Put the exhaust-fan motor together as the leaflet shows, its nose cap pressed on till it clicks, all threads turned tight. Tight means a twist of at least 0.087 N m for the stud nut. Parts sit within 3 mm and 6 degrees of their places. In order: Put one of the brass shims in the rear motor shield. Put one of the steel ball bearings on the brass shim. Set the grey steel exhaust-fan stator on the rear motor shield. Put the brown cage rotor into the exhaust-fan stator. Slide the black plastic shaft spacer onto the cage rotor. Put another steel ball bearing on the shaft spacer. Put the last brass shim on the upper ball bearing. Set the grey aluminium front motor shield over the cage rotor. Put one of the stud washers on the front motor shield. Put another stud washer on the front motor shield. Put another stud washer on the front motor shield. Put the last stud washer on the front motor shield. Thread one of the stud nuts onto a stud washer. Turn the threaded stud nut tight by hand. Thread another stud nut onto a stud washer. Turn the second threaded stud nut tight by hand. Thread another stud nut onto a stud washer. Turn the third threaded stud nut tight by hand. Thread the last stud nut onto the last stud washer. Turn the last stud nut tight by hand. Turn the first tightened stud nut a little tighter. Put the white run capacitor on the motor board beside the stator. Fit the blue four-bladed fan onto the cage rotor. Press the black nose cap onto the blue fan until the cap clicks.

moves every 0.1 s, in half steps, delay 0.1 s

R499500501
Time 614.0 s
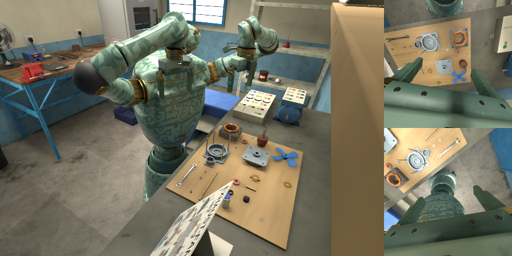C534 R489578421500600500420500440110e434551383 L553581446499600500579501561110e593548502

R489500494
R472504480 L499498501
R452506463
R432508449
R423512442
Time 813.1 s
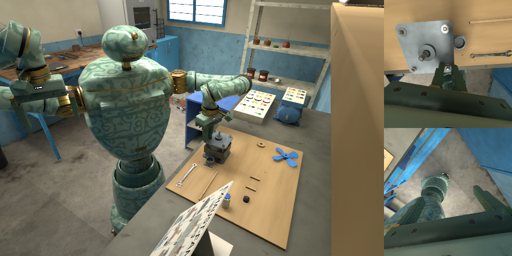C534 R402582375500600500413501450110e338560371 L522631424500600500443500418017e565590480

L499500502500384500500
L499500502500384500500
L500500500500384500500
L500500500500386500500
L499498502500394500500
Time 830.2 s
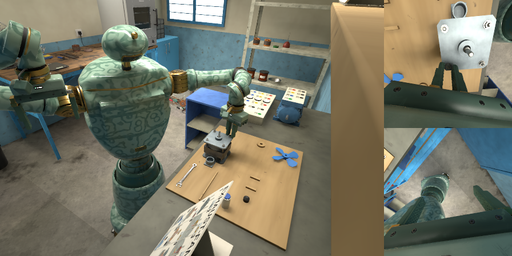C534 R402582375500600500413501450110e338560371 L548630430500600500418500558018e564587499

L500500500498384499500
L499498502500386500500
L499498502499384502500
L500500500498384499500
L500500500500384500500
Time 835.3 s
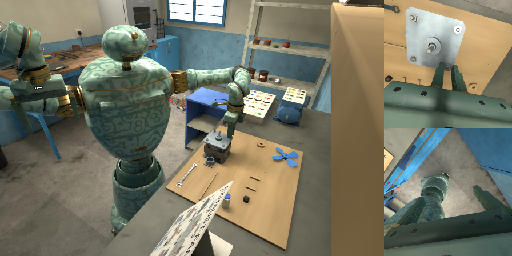C534 R402582375500600500413501450110e338560371 L548630430500600499551501586017e564585500

hold
L499500502500450500500
L499500502500400500500
L500498500500384500500
L500498500500384500500
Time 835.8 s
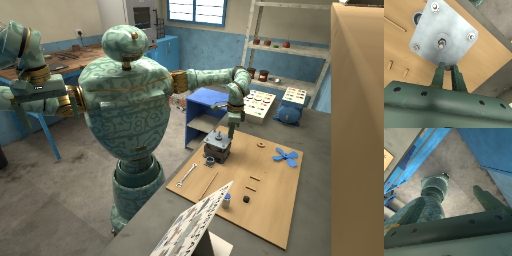C534 R402582375500600500413501450110e338560371 L548630430500600500494500600017e564586500

L499500502500384500500
L499500502498386499500
L500500500498382499500
L500500500500384500500
L500498500500384500500
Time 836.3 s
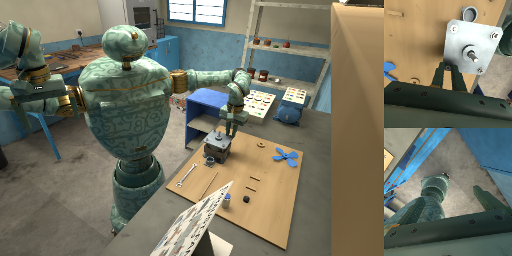C534 R402582375500600500413501450110e338560371 L548630430500600500408500539017e565589499

L499498502498382499500
L499500502498384499500e500502503
L500500500500384500500
L500498500500384500500
L500500500500384500500
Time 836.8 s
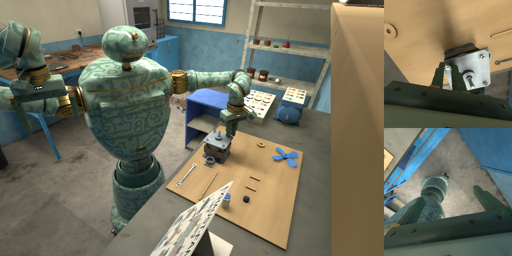C534 R402582375500600500413501450110e338560371 L548630430500600500425500434017e565590499

L499500502498384499500
L499500502498384499500
L500498500500384500500
L500498500500384500500
L500500500500384500500
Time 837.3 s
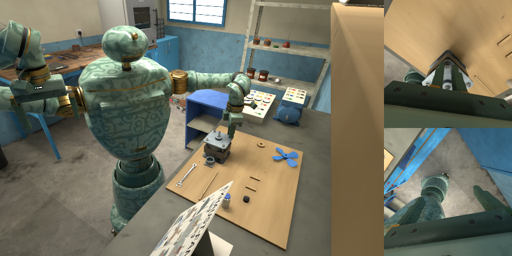C534 R402582375500600500413501450110e338560371 L548630430500600500525500403017e565593498

L499500502500384500500
L499500502500382500500e500504500
L497500500500386500500
L498498499500396500500
L500500500500412500490
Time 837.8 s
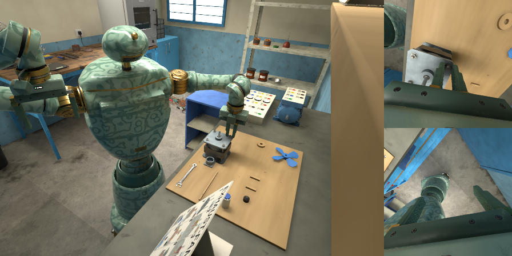C534 R402582375500600500413501450110e338560371 L548630430500600500597500476017e565595497

L500500503500448500500
hold
L499498502500498500500
hold
hold
L499498502500550500500
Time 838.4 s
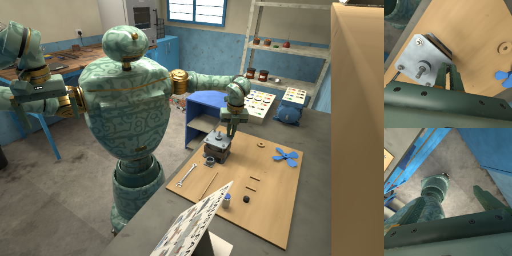C534 R403582375500600500413501450110e338560371 L548630430500600500600500500010e565596497

L499500502500600500500
L499500502500616500500
L499500502500616500500
L500500500500616500500
L500500500500616500500
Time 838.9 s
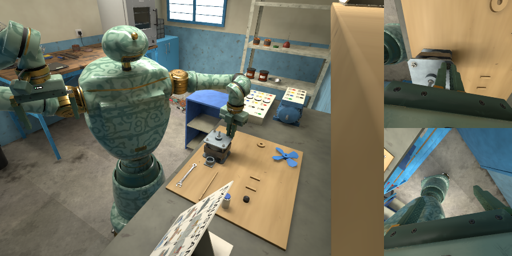C534 R403582375500600500413501450110e338560371 L548630430500600500559500420010e565593498

L500498500500616500500
L500498500500614500500
L500498500500616500500
L500500500498618499500
L500500500498616499500
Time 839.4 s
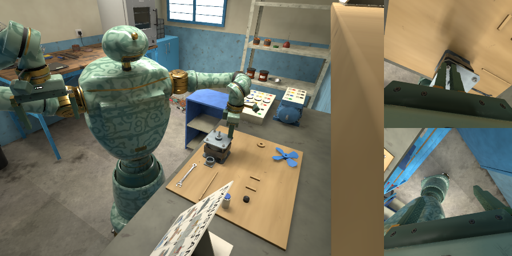C534 R403582375500600500413501450110e338560371 L548631430500600500455500411010e565591499

L500498500500616500500
L500498500500618500500
L500500500500616500500
L500500500500616500500
L500500500500618500500
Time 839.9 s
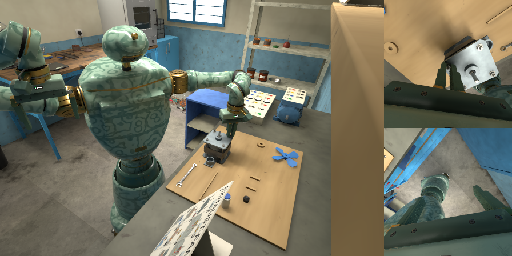C534 R402582375500600500413501450110e338560371 L548631431500600500400500501010e565589499

L500500500500616500500
L500500500500616500500e499486502
L500500500500616500500
L500500500500616500500
L500500500500616500500
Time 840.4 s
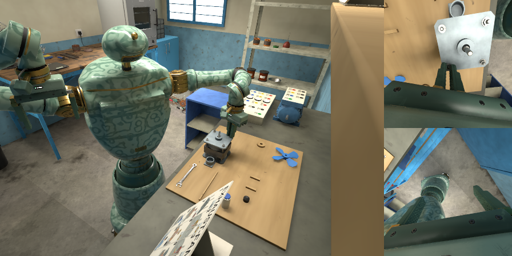C534 R402582375500600500413501450110e338560371 L548631430500600500457500590010e564587500

L500500500500614500500
L499500502500606500500
L499500502502588501508
L499498502502550501500
L499498502500518500500
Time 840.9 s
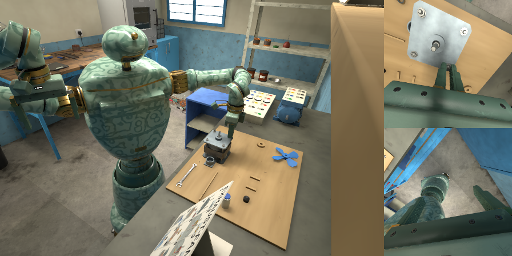C534 R402582374500600500413501450110e338560371 L548631430500600500548500588018e564586500

hold
L500500500
hold
hold
hold
L500498500500450500500
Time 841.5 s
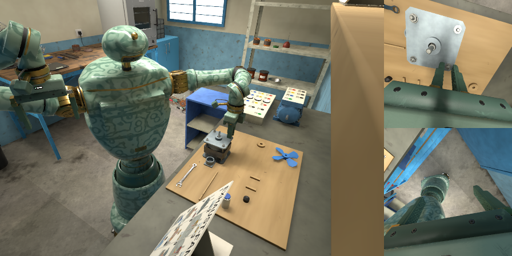C534 R402582375500600500413501450110e338560371 L548631430500600500546500589018e564586500

L500500500500400500500
L499500502500384500500
L499498502500384500500
L500498500498384499500e500500500
L500500500498386499500
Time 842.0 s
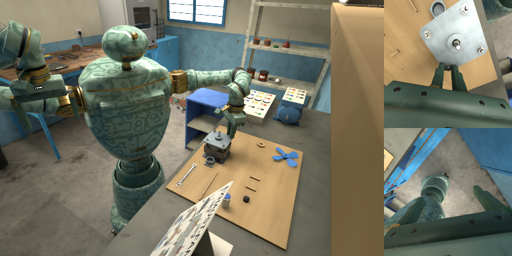C534 R402582375500600500413501450110e338560371 L548631430500600500451500587018e564587499

L499500502500386500500
L499500502500384500500
L500500500500382500500
L500500500498382499500
L499498502498384499500
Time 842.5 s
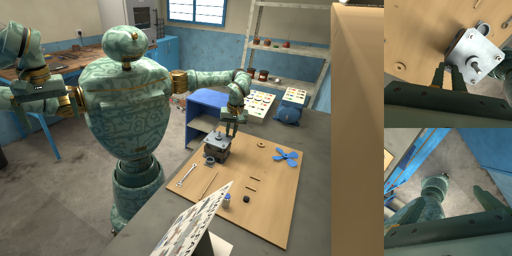C534 R402582375500600500413501450110e338560371 L548631430500600500400500495018e565589499

L499498502500384500500
L500500500500384500500
L500500500500384500500
L499500502500386500500e500502500
L499500502500384500500
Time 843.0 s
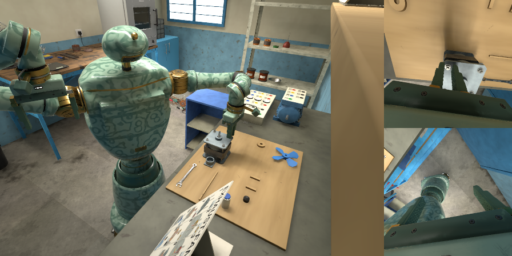C534 R403582375500600500413501450110e338560371 L548631430500600500460500409018e565591499

L499498502500382500500
L500500500500382500500
L500500500500384500500
L500500500500384500500
L499498502500386500500
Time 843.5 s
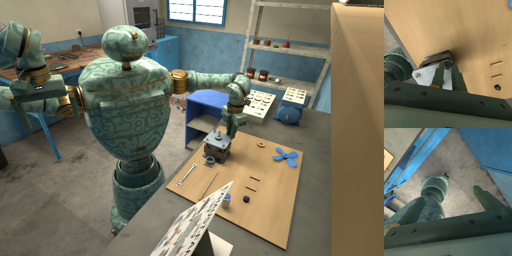C534 R402582375500600500413501450110e338560371 L548631430500600500565500424018e565594498

L499498502500386500500
L499500502500394500500
L500500500500414500490
L500500500500448500500
hold
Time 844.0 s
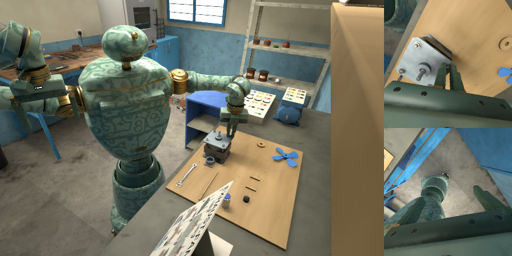C534 R402582375500600500413501450110e338560371 L548631430500600500600500499010e565597497

L500500500500498500500
L500500500500500500497
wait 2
L499500502500550500500
L500500500500600500500
L500500500500616500500
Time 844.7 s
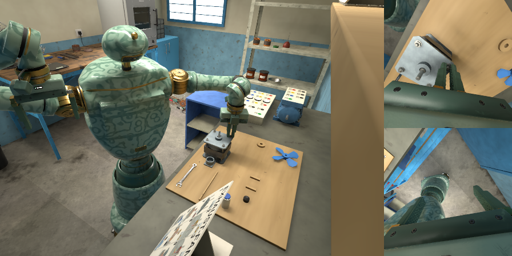C534 R403582375500600500413501450110e338560371 L548631430500600500597500474009e565596498

L500500500500618500500
L500500500500616500500
L500500500500616500500
L500500500500616500500
L500500500500616500500
